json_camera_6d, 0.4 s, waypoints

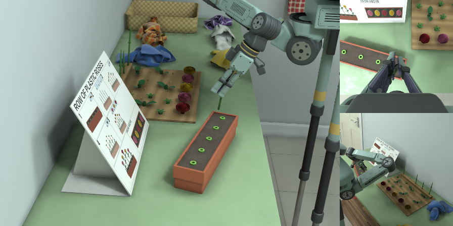R 158 -76 1587, -53 74 42, 9 -44 89, 6. Base. Camera 806, 3 -90 -44
{"arm": {"position": [0.158, -0.076, 1.587], "rotation": [-0.846, -0.508, -0.162, 0.091, -0.437, 0.895], "gripper": 0.006}, "base": [0.000, 0.000, 0.000]}

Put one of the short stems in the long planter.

{"arm": {"position": [0.161, -0.074, 1.584], "rotation": [-0.847, -0.507, -0.161, 0.091, -0.437, 0.895], "gripper": 0.000}, "base": [0.000, 0.000, 0.000]}
